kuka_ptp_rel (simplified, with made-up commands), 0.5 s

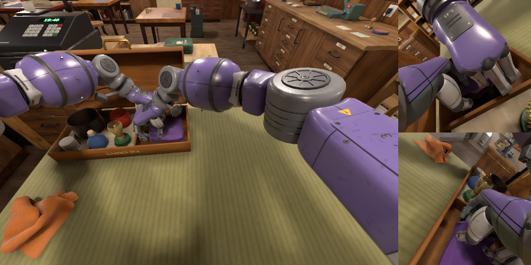R joints 115 -4 -101 54 121 -52 -53, 526 184 35, 0 0 -100, -15 99 0, 29, tips 15 24 124, 24 69 125, 6 66 125, -10 40 65. L joints 116 41 -100 62 129 -61 -74, 604 197 35, 0 0 -100, -15 99 0, 31, tips 15 -24 124, 24 -69 125, 6 -70 125, -10 -40 65. Torso joints 363. Base. Head 3 48. Camera 184 3 440, 67 3 -74, 5 -100 0

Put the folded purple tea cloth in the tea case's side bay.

R: PTP_REL {A1 1.12, A2 1.26, A3 3.32, A4 2.31, A5 -2.89, A6 -2.27, A7 2.90}
R: GRIP(31.5)
R: SET_middle({middle_x 0.0, middle_y 3.8, middle_z 1.6})
L: PTP_REL {A1 3.22, A2 0.65, A3 -1.69, A4 1.73, A5 1.00, A6 -0.65, A7 1.58}
L: GRIP(31.0)
L: SET_index({index_x 0.1, index_y 1.5, index_z 0.0})
